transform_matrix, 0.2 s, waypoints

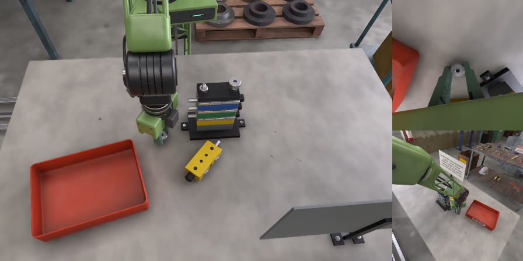R 824 -101 5, 0 0 -100, -80 60 0, 27. Base. Camera 1205 -108 638, -52 13 -85, 21 98 3
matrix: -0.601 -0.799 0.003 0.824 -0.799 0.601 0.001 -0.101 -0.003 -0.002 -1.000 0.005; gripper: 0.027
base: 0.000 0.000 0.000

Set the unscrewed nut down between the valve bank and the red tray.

matrix: -0.598 -0.802 0.000 0.823 -0.802 0.598 0.001 -0.101 -0.001 0.001 -1.000 0.002; gripper: 0.023
